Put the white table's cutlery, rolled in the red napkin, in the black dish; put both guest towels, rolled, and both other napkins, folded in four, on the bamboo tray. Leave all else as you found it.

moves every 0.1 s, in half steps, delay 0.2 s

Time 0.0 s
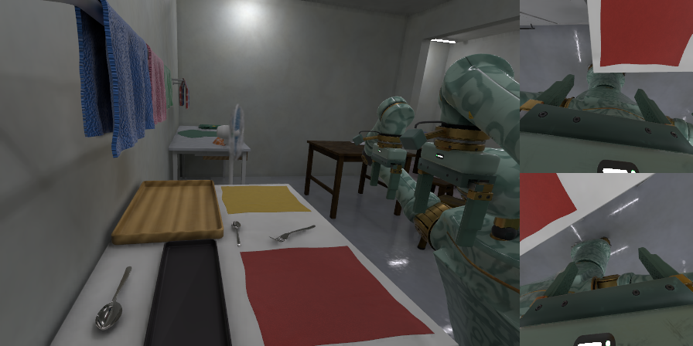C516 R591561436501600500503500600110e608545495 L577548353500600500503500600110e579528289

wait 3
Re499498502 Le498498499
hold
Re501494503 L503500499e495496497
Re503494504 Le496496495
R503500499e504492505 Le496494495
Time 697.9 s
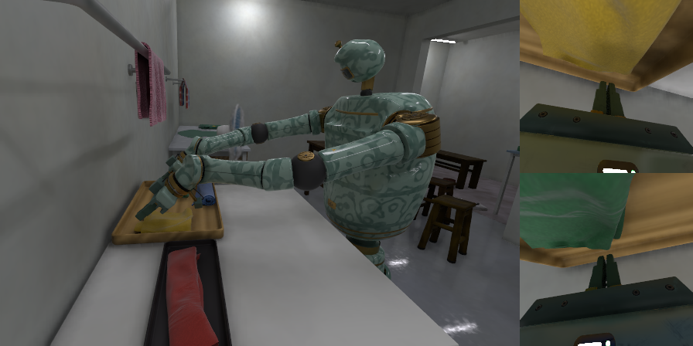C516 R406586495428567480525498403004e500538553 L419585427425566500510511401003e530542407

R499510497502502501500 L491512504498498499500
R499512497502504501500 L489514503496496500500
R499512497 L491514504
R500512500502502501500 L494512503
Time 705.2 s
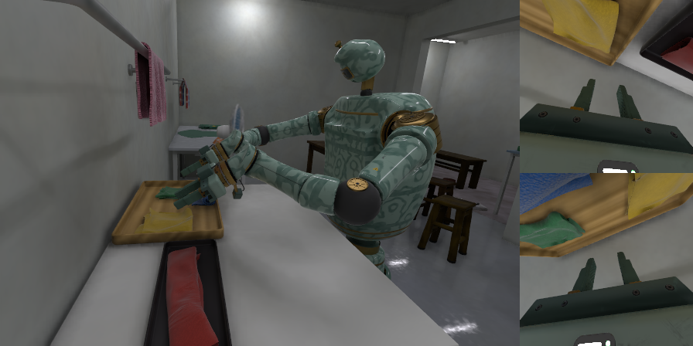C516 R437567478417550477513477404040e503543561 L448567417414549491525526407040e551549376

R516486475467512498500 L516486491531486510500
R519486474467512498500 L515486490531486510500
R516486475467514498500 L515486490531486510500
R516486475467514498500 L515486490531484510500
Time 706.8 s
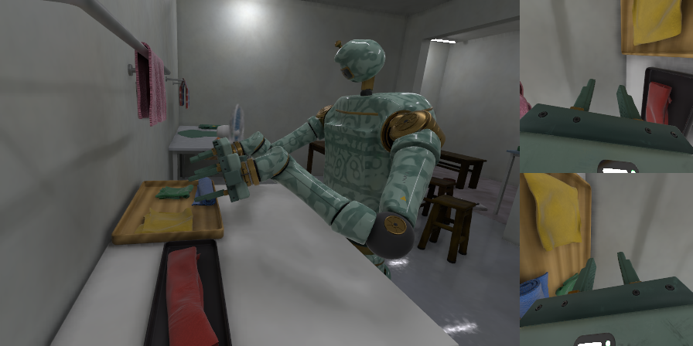C516 R451556457410531470478407471040e512564541 L461556408405529488531594483040e568565373

R512482474472510505500 L511482488524490515500
R508478473477506513500 L505478487516492520500
R505474471481504522500 L500474484506494526500
R500470466486502529500 L495470484499498531500
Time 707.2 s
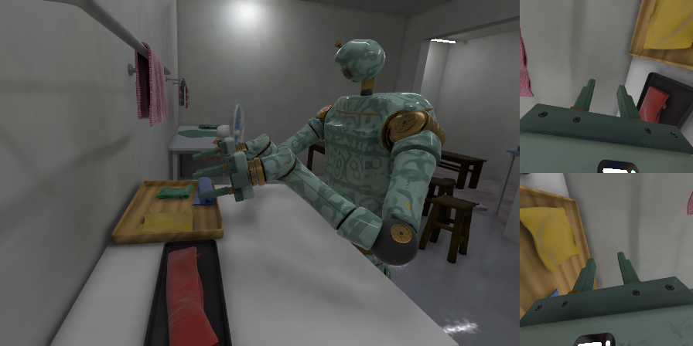C516 R453552451407521471480402492040e515567534 L464552405403521486521598502040e572569374

R498466467491500534500 L493468483495500534500
R498466467494500536500e491482484 L493466483492500535500
R498466467494500536500e490480481 L493466483492500536500
R496466466492498536500 L493466483492500536500
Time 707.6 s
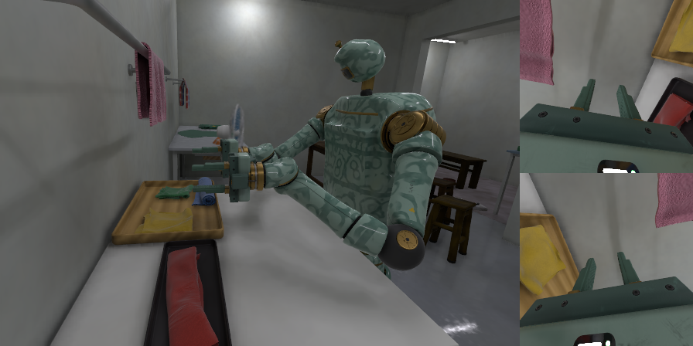C516 R453545444404496472504400501040e514565530 L462545401401497484497600500040e576572375

R496466466492498536500 L492464485492500536500
R490462467492500535500 L485460485492500536500
R483458468492500535500 L477458483492500536500
R474454468494498536500 L470456484492500536500e468522551
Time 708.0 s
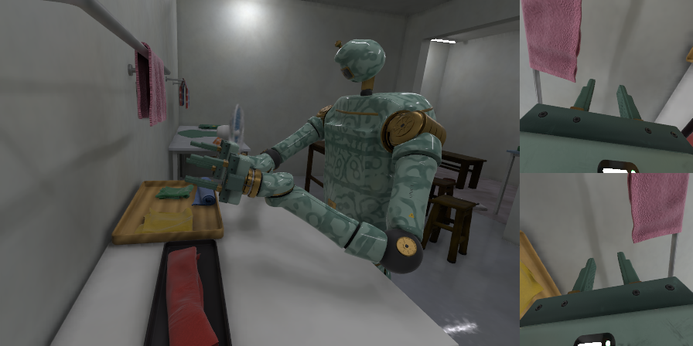C516 R451538436409469473530405507040e513561523 L460537397406469485470595493040e576577381

R469456469492498535500 L466458486492500535500e458502536
R474462477495500527500 L470464488492500527500e460488515
R484472484497500519500 L481472492494500519500
R492484493499500511500 L492482498
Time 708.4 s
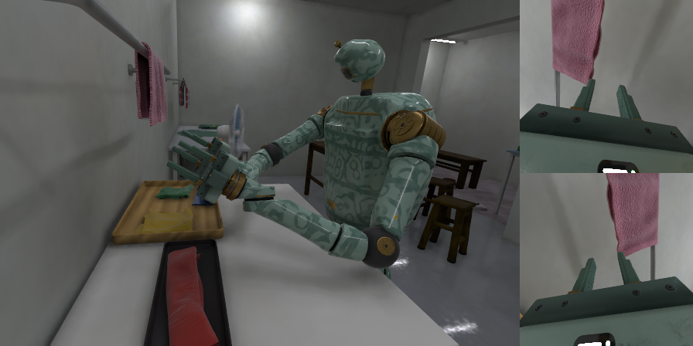C516 R445529430419447475552415512040e513553513 L453529394416447488448585488040e568578388

R498494499 L500492500500500504500
hold
L502498501
hold
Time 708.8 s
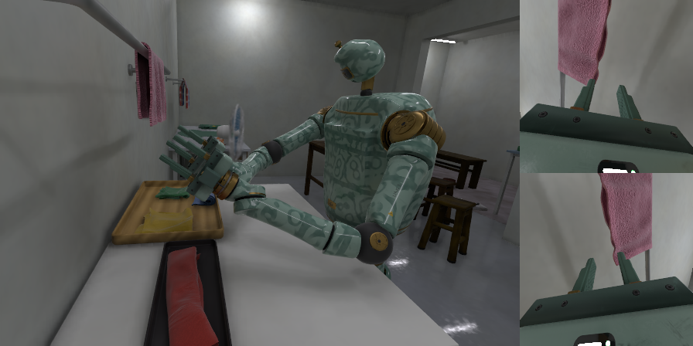C516 R444527429422443475556418512040e513551510 L452527393419443488444582487040e566576388

hold
R499500502
hold
hold
R502500501
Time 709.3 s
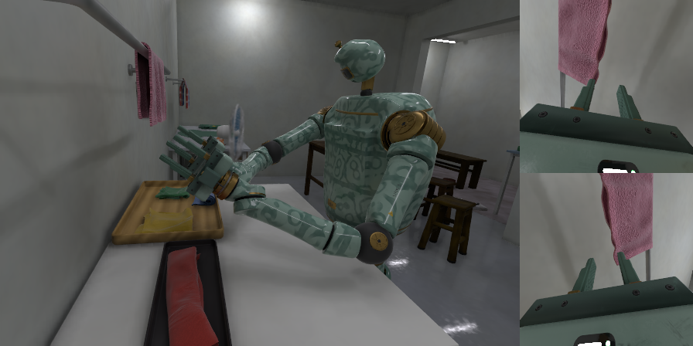C516 R444527429422443475556418512040e513551510 L452527393419443488444582487040e566576388

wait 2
R497490496 L498490499
R493482492 L495480497
R492472486 L491472495
R490466485 L488468493
R489464487 L488466493
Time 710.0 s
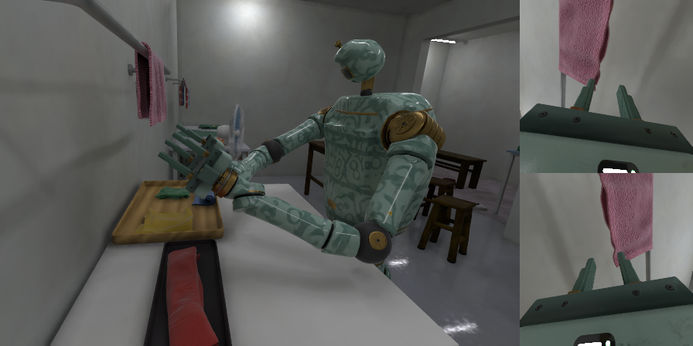C516 R442525428422443475556418512040e513549508 L451525393419443488444582487040e564575388

R489468492 L491468495
R491472495 L492470498
R492472498 L493472501
R491474500 L493474501
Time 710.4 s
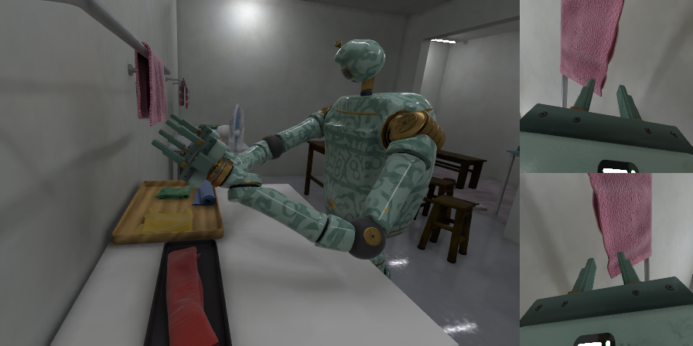C516 R440518425422443475556418512040e513544505 L448518392419443488444582487040e560573388

R494474499 L492474498
R496478500 L495480497
R496484500 L496484498
R497490501
